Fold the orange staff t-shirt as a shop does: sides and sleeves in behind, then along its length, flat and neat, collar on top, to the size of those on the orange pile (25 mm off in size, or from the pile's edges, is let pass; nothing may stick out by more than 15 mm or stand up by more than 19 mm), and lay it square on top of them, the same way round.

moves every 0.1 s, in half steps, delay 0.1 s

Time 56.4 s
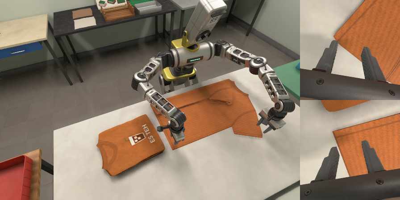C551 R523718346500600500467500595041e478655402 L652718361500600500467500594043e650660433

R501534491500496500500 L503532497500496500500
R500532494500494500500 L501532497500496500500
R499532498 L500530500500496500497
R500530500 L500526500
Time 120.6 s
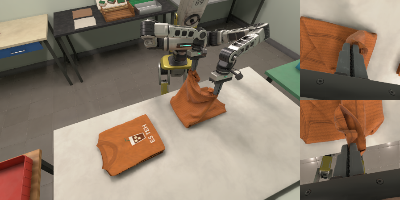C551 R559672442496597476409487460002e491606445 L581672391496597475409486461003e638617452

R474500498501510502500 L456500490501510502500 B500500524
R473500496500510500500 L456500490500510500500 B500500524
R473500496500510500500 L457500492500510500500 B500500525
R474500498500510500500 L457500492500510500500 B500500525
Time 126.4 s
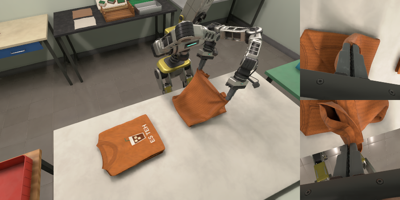C551 R576686459474592470413464466002e536604436 L602686391474592470413464466003e648634472

R524542513497500510500 L525542506497500510500
R522542509498500507500e550522521 L524540509497500510500
R520542508498500507500 L522540507498500507500
R520540508498500505500 L520542508498500507500
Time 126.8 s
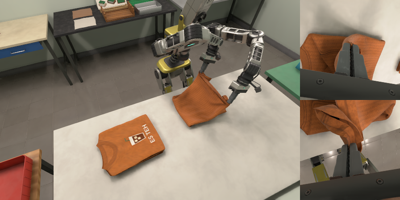C551 R581695461467589468416457467002e548610440 L608695393467589468416457467003e655642476

R518538509498500505500 L517542507498500505500
R517538507498500505500e535538505 L517538507498500505500
R515536506498500505500e532548493 L515536506498500505500
R512534504499500504500e526550489 L512534504498498505500
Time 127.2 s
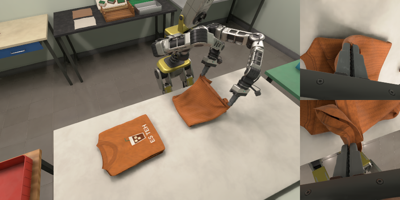C551 R585704463463587467418453468002e557617443 L611704395463587467418453468003e659648478

R510530505499500504500e521550488 L511530502498498505500
R508524504499500503500e518546490 L510526503
R505514502e511528494 L505514502499500503500
hold
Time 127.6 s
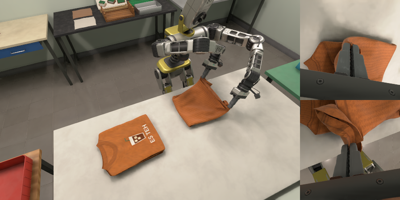C551 R587710464461585466419450468002e562627440 L614710395461585466419450468003e662652480

R501500502500500500500 L500500500
hold
R500500500
hold
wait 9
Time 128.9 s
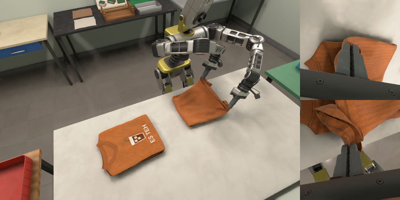C551 R587710464461585466419450468002e562628440 L614710395460585466420450468003e662653481

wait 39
R503506501 L502504499
R504512501499500503500e507520495 L504510501
R504514501e509526495 L505516502
R507516502e508522497 L506516504
R507518502e507526495 L506516504
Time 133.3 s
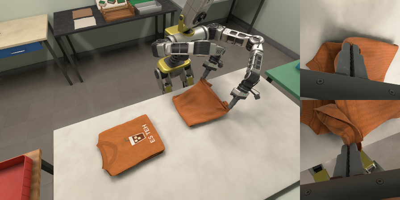C551 R588712464460585465420449468002e563631439 L614712396460585466420450468003e662654481

R508518499e505534490 L506518504499500503500
R509518497e505538490 L506520506
R509516497499500503500e506540492 L507516508
R509514497e506540494 L505514509
